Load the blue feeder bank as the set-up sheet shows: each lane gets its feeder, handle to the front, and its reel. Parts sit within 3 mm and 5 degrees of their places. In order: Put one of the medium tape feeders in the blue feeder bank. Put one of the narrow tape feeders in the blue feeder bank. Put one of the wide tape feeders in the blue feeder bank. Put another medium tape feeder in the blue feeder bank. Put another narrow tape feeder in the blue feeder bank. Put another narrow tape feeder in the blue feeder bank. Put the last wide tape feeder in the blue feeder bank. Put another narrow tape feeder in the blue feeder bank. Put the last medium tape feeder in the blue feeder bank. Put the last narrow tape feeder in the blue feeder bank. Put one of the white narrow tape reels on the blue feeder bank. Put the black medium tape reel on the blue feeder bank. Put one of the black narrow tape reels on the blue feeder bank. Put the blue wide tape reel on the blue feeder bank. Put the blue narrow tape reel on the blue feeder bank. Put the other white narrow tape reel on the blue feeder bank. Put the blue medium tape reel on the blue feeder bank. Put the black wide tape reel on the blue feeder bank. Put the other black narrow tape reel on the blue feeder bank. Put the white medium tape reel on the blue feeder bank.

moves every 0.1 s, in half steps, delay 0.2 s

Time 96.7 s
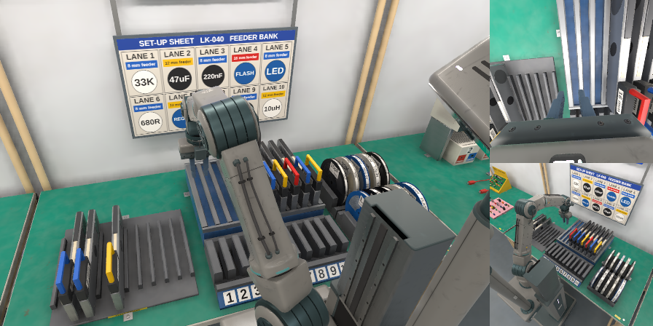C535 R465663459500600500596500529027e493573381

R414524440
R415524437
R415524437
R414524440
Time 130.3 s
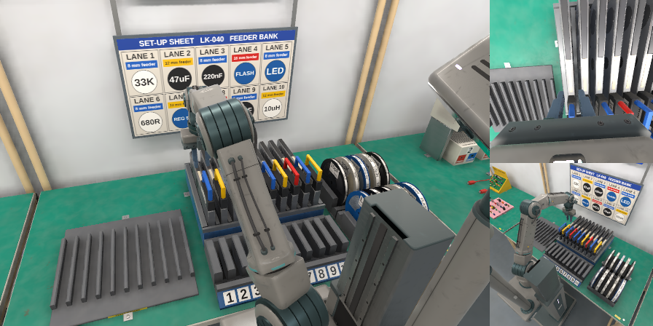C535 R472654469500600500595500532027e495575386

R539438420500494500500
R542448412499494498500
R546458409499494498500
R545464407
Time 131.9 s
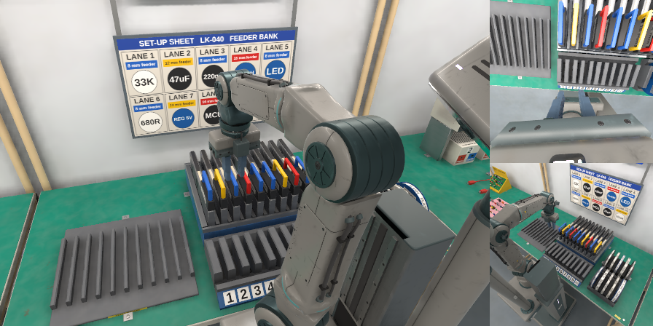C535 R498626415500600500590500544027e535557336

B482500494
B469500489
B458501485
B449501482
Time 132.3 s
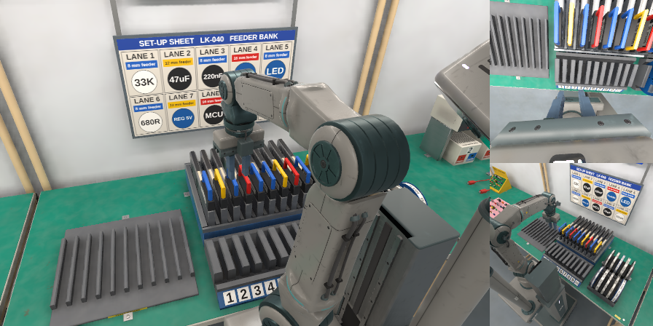C535 R503626417500600500590500544027e538557337

B442501481
B437501480
B435501478
B435501478
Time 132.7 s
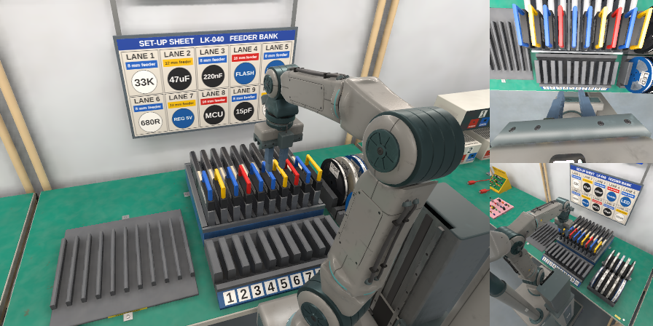C535 R532626428500600500592500538027e564557346

B439501479
B445501481
B453501484
B463501488
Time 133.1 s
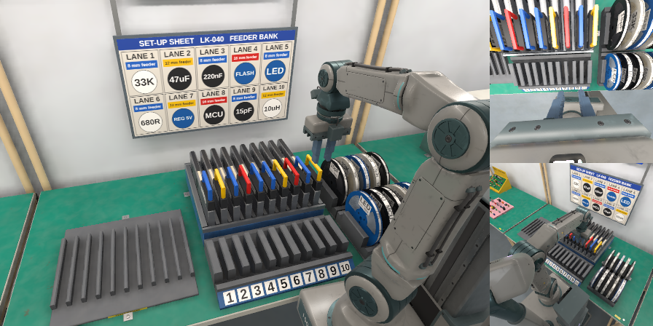C535 R563626437500600500595500532027e589557353

B474501492
B487500497
hold
hold
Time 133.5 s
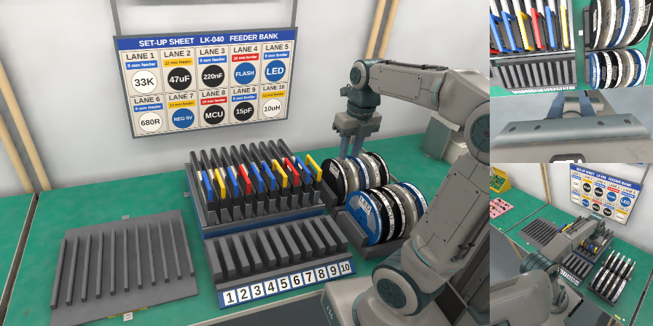C535 R577626440500600500596500529027e600557356

R511514526500500500497 B500500500
R529530555
R536542576
R536544582
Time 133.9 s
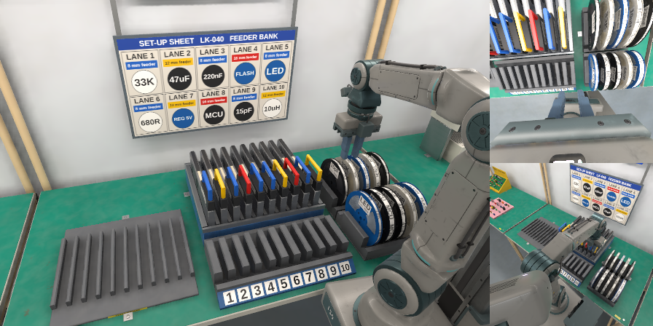C535 R579629445499600500596501530024e597557361

R539544584
R541546583
R541546583501502497500
R541544583
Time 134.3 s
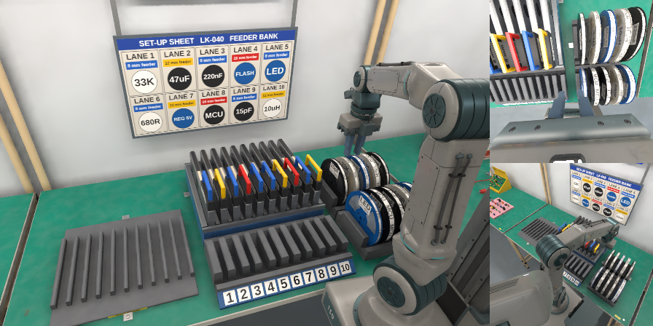C535 R587639463499600499596501529024e588558378

R541546583
R538548582
R537550578
R535552572
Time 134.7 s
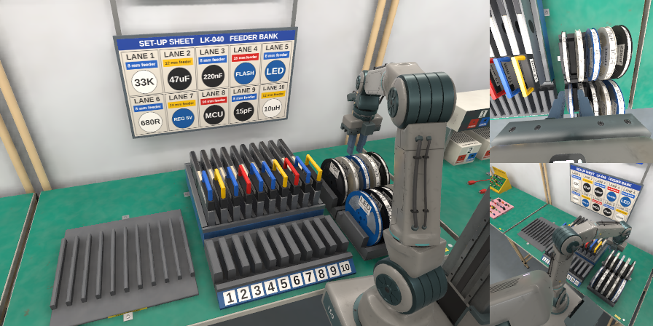C535 R596649481500600499596500529024e582565398

R526550554
R515544535
R507524514502502499500
R501508504
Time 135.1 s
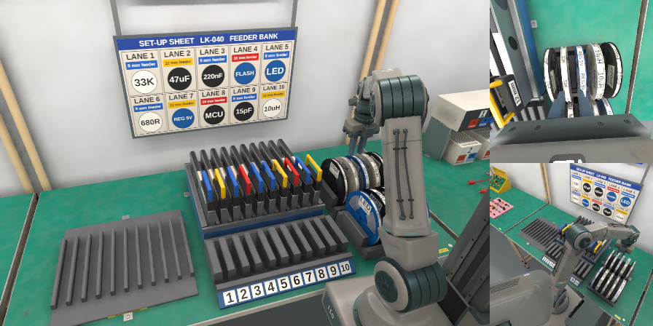C535 R602659493500600500596500529024e581572412

hold
hold
hold
hold
hold
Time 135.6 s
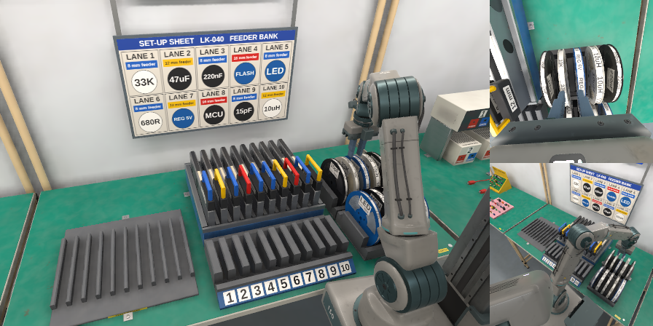C535 R602660493500600500596500528024e581573413

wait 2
R483498500500498500500
R468498499
R472498500501498502500
hold
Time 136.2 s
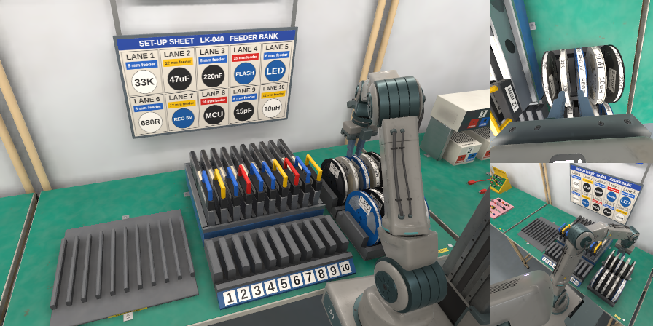C535 R598660493500600500596500529024e580572412

hold
hold
hold
hold
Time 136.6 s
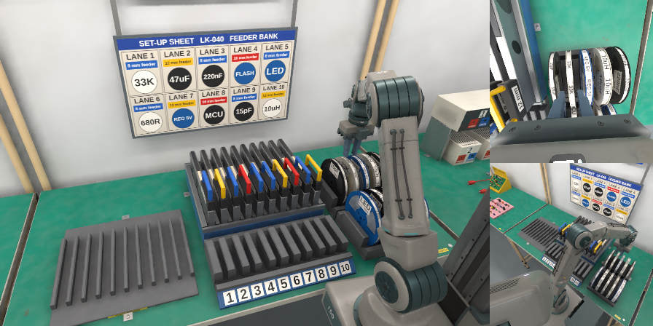C535 R597660493500600500596500529024e580572412

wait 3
R500524500497500499500
R500548500
R500560500
R501556497
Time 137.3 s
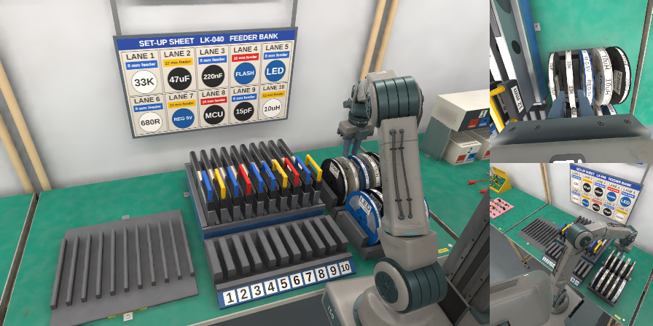C535 R597663493500600499596500529024e579574414

R499540498
R500522500
R500508500
hold
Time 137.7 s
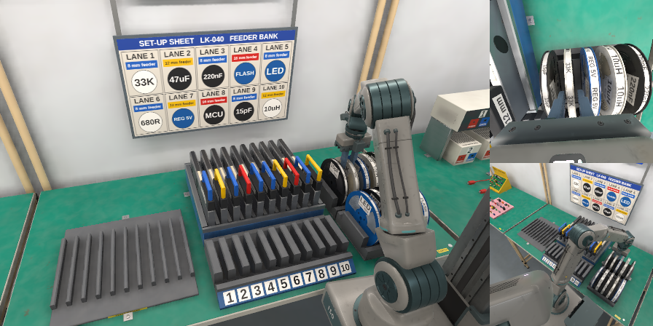C535 R597674493500600499596500529024e579576417

hold
R500500500500500500476
hold
hold
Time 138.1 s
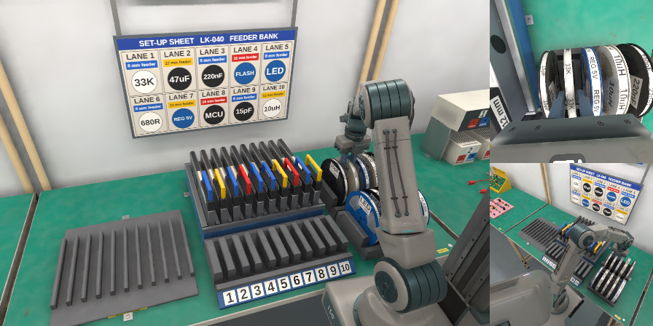C535 R597674493500600499596500529024e579576417

hold
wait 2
R500464500
R500426500
R498400501
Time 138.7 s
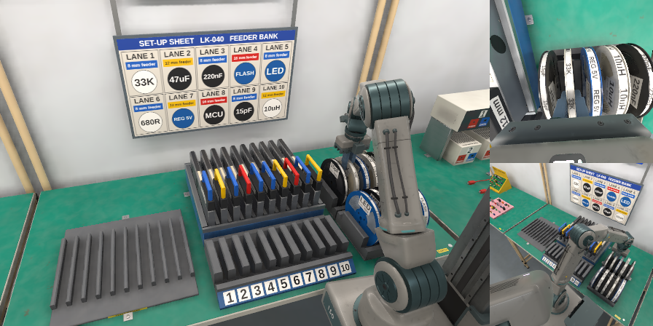C535 R597672493500600499596500529012e579575416

R498394501
R501390502
R500390500
R497392499
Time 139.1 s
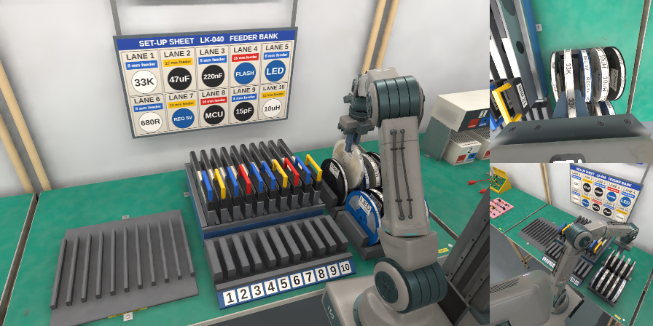C535 R597653493500600499596500529012e580572411

R493394492
R483400476
R472408457
R458428439
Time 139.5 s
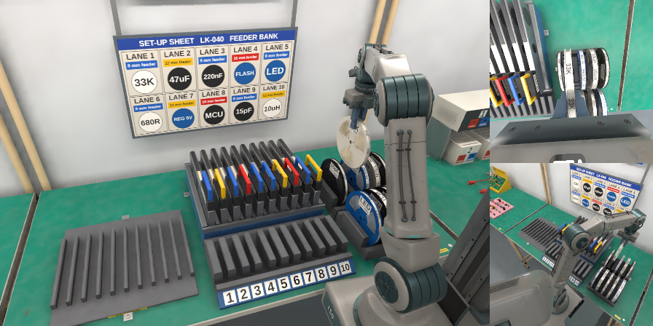C535 R596627491500600499596500529012e582568404

R449448425
R443470414
R440484411
R439492409
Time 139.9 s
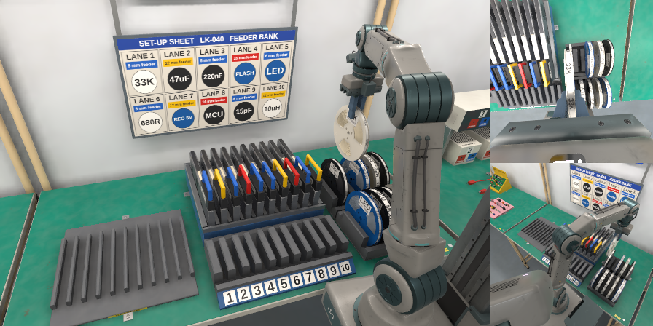C535 R585615476500600500596500529012e583561388

R439496409
R441498409
R439500409
R437502410
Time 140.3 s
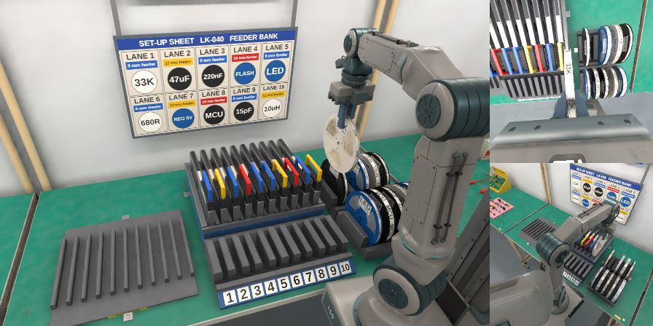C535 R572615457501600500596500529012e590557371

R434504413
R428510420
R423518428
R416528439
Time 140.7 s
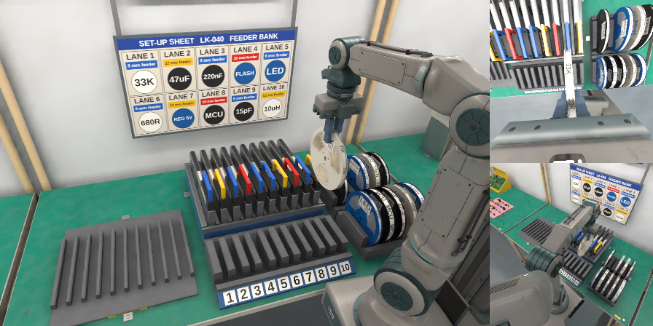C535 R558616438501600500596499529012e598557360

R412536447
R410544458
R409548465
R408550470
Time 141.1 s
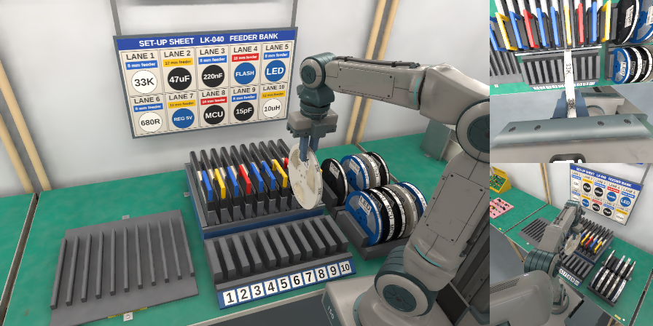C535 R540623427501600500596499529012e596557361

R408548470
R408548470
R409550472
R409550472
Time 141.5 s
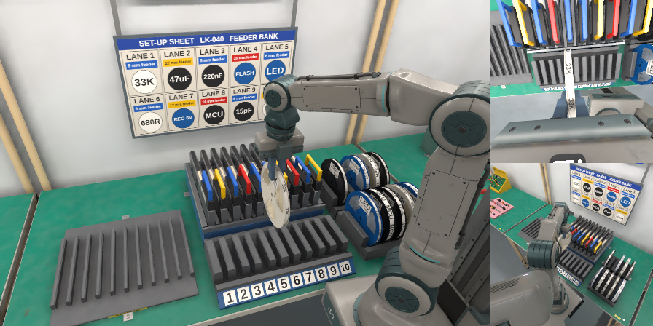C535 R520634420501600499596499529012e586557367

R408550470
R408548470e439516531
R413546472
R429538479
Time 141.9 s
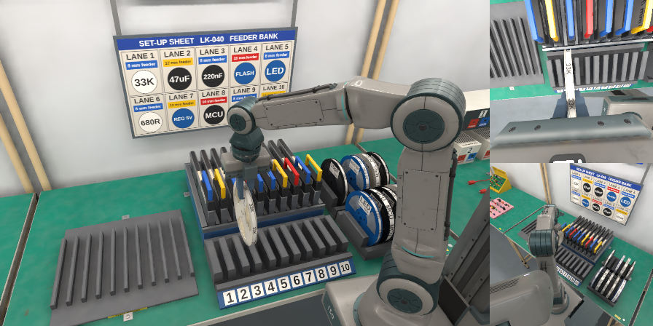C535 R500645414501600500596499529012e572560373

R447530483
R471516489
hold
hold
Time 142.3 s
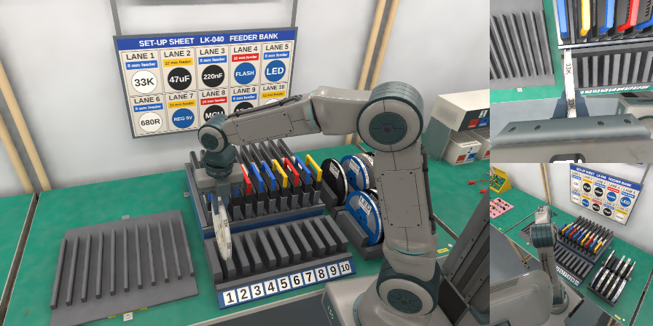C535 R488652411501600499596499529012e563563377

hold
hold
hold
hold
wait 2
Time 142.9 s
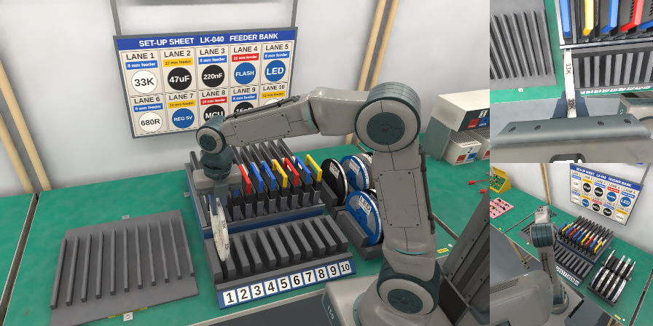C535 R488652411501600499596499529012e563563377

R504514499501500502500
R504532501
R504544501
R503554501
R500564500
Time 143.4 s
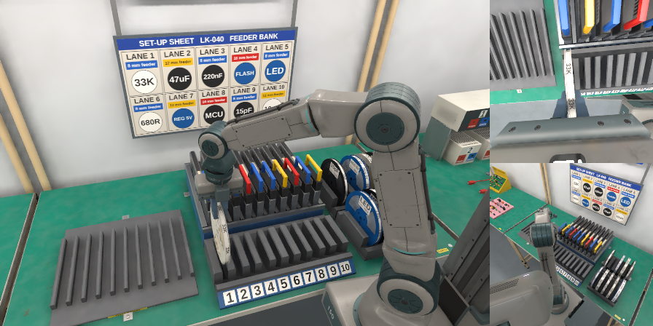C535 R489658411500600500596500529012e562563377

R500570500
R500562500
R500544500
R502522499
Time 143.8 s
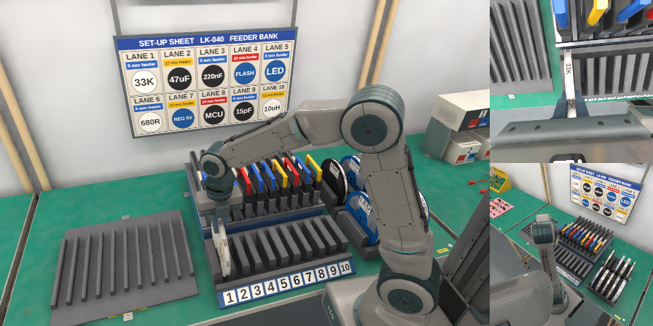C535 R489672411500600500596500529012e556566380

hold
hold
hold
R500502500500500500510
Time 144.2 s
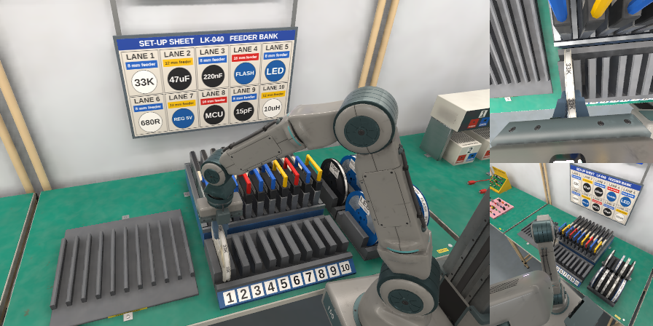C535 R489674411500600500596500529012e555567380

R500500500
R500498500
hold
hold
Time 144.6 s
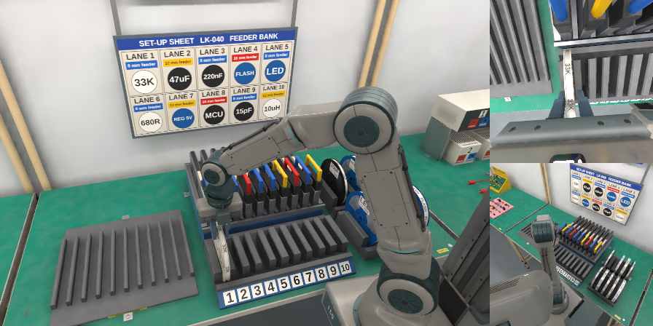C535 R489674411500600500596500529022e555567380

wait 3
R500464500
R500428500
R502402499
R505400502500500500506
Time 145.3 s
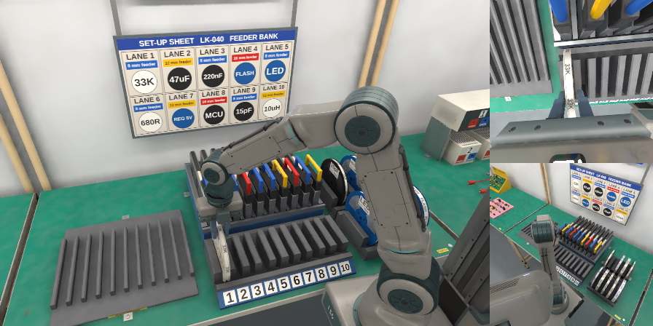C535 R489669411500600500596500529022e558565379

R526406514
R552422526
R575452536
R590480544
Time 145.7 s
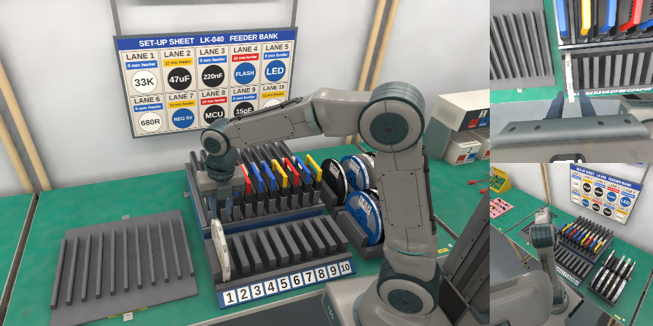C535 R493649413499600500596501529028e568561374

R596494548
R598498547
R599502545
R599504543501500497500
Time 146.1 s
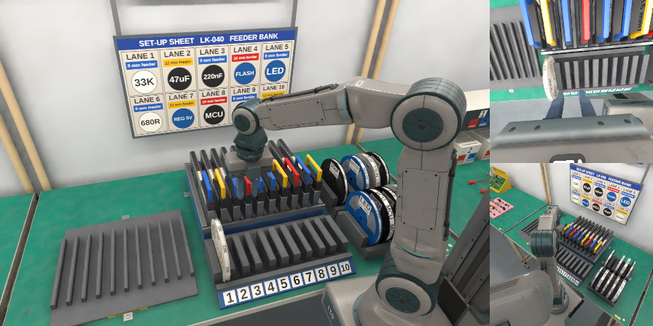C535 R512644422499600500596501529028e580558371

R599504543
R600506540
R602508540
R601508538
